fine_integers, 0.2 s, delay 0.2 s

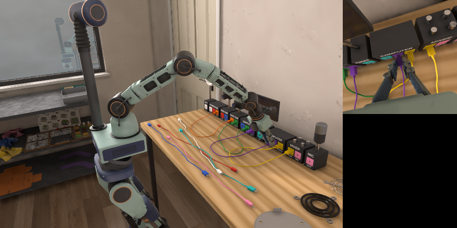R 693 -293 54, 49 -1 -87, -1 -100 0, 18. Base. Camera -214 -1141 685, 37 85 -36, 90 -42 -6
69323,-29303,5423,30355,-200,8012,1774,0,0,0

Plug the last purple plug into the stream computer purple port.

70208,-29292,5328,30292,-206,8126,0,2,-2,1
